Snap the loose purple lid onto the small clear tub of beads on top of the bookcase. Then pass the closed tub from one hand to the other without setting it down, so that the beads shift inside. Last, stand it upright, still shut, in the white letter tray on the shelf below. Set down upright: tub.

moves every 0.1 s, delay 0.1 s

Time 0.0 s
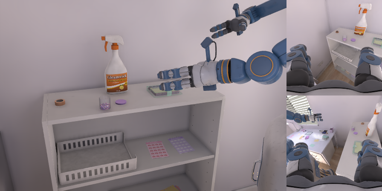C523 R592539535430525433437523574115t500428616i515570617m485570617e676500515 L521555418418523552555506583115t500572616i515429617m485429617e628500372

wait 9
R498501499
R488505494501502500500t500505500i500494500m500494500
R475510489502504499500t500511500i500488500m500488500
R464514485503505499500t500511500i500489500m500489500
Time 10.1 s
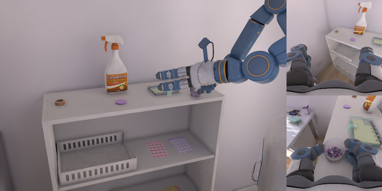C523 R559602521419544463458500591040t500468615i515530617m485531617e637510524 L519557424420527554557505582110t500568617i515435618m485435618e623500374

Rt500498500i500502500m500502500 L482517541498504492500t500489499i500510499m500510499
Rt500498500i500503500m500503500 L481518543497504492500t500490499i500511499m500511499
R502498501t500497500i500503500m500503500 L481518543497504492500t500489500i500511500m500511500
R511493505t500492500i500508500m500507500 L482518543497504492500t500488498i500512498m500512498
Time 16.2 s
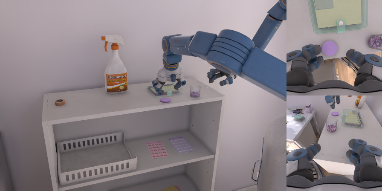C523 R586597537418543463458500591060t500458616i515540617m485540617e655506527 L525596506498594533596493525050t500537608i515464610m484464610e554539416

L495499494492499501500
L498500497495499501500
hold
L500499500
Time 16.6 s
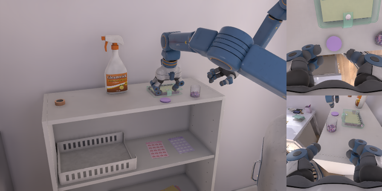C523 R586597537418543463458500591060t500458616i515540617m485540617e655506527 L523596504496597523596498528050t500537608i515464610m485464610e556537421

hold
hold
hold
L500505502496500499500
L500510504492500497500
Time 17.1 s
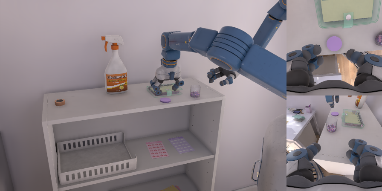C523 R586597537418543463458500591060t500458616i515540617m485540617e655506527 L523596504496597523596498528050t500537608i515464610m485464610e556537421

L498515506489500496500
L498517506487500496500
L499518505489500497500
L500516503493501498500
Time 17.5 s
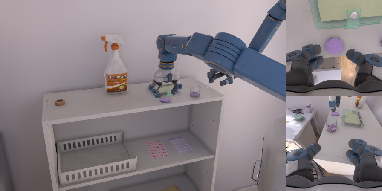C523 R586597537418544463459500591060t500458616i515540617m485540617e655506527 L522602507501600508596497528050t500537608i515464610m485464610e556544433

L500512500
L500509499
hold
hold
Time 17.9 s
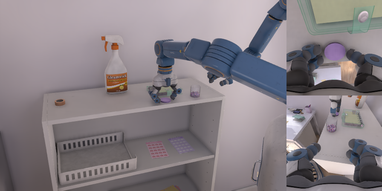C523 R586597537418543463458500591060t500458616i515540617m485540617e655506527 L522608507503600501596497528050t500537608i515464610m485464610e556548439

hold
Lt500495499i500505499m500505499
L501500500
hold
L500499500t500495500i500505500m500505500
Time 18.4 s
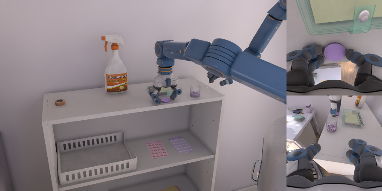C523 R586597537418543463458500591060t500458616i515540617m485540617e655506527 L522608507503600501596497528045t500534608i515467610m485467609e556548439

Lt500495500i500505500m500505500
Lt500495500i500505500m500505500
Lt500501500i500500499m500505500
Li500499500m500505500
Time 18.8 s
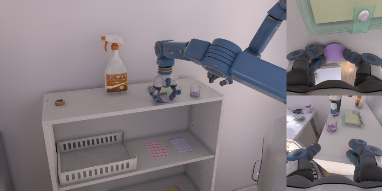C523 R586597537418543463458500591060t500458616i515540617m485540617e655506527 L522608507503600501596497528035t500529608i515471610m485472609e556548438

Lt500499500i500501500m500501500
L501499500t500496499i500503499m500501499
L503490500t500493498i500506498m500503498e500498498
L507480501501501500500t500493496i500506497m500505497
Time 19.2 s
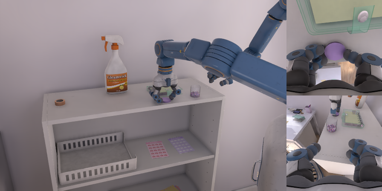C523 R586597537418543463458500591060t500458616i515540617m485540617e655506527 L522608507503600501596497528035t500530608i515471610m485473610e557548438

L521475501504504500500t500493497
L535475501506507501500i500506498
L543478501507509501500
L545482502508509500500e504479475
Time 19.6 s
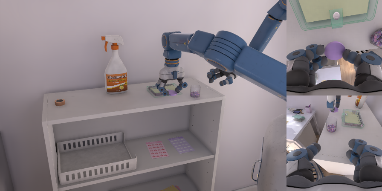C523 R586597537418543462458500591060t500458616i515540617m485540617e655506527 L531598508503600507598496522034t500529608i515471609m484474609e558540432

L545484503508509500500e504483477
L544484502508510500500
L536487502507508500500
L526491501505505500500
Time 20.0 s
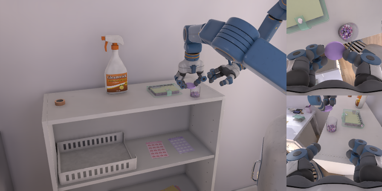C523 R586597537418543462458500591060t500458616i515540617m485540617e655506527 L550591509503598518600495507034t500529608i515472610m484474609e560531422

L513495501
hold
hold
L501500500
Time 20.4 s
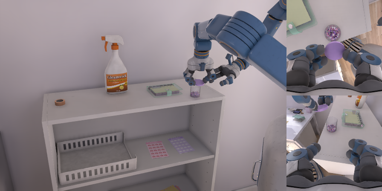C523 R586597537418543462458500591060t500458616i515540617m485540617e655506527 L557588509504597522600495502034t500529608i515472610m484474609e561528420

hold
hold
hold
L499504506500501499500
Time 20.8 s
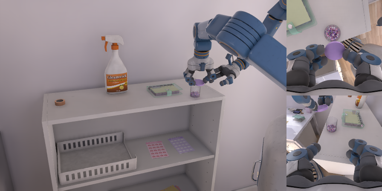C523 R586597537418543463458500591060t500458616i515540617m485540617e655506527 L557588509504597522600495502034t500529608i515472610m484474609e561528420

L498508512499501498500
L498511516499501498500
L498512516499501499500
L500509511
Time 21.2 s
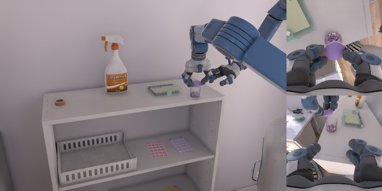C523 R586597537418543463459500591060t500458616i515540617m485540617e655506527 L557592515507597521600492500034t500529608i515472610m484474609e560532425

L500506506
L500504504
L500502504
L500500505499500500500
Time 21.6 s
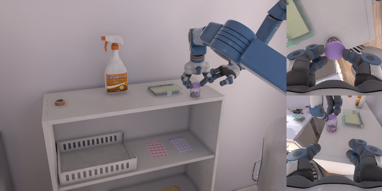C523 R586597537418543463458500591060t500458616i515540617m485540617e655506527 L556595518507598521600493500034t500529608i515472610m484474609e560534430

L501500504497500500500
L501500503496500500500
L500500503495500500500i501507497m501504498
L500500503494500500500
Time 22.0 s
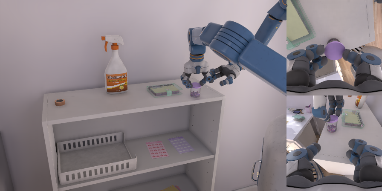C523 R586597537418543463458500591060t500458616i515540617m485540617e655506527 L556595519507598516600493501034t500529608i515472610m484474609e561535433

L500501502494500500500
L501501501495500500500
L501501501495500500500t500495497i500505498m501503499
L500501500495500500500
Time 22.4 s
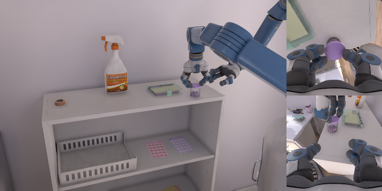C523 R586597537418543463458500591060t500458616i515540617m485540617e655506527 L557596520507599508600492501034t500529608i515472610m485474609e562536439

L500501500497500500500
hold
hold
hold
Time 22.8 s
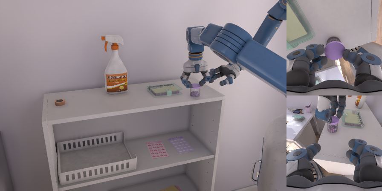C523 R586597537418543463458500591060t500458616i515540617m485540617e655506527 L556596520508600504600492502034t500529608i516472610m485473610e563537442

hold
L500499500t500497499i500503499m500501499
Lt500500501i500501500m500501500
Lt500501500i500499500m500499500
Lt500502500i500498500m500498500
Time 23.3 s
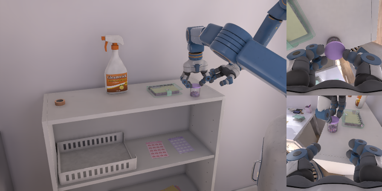C523 R586597537418543463458500591060t500458616i515540617m485540617e655506527 L556596520507600504600492502034t500529608i516472610m485473610e563537442

L500497500t500503500i500497500m500497500
L501495500t500503500i500497500m500495500
L504496501498500503500
L505497502496499505500
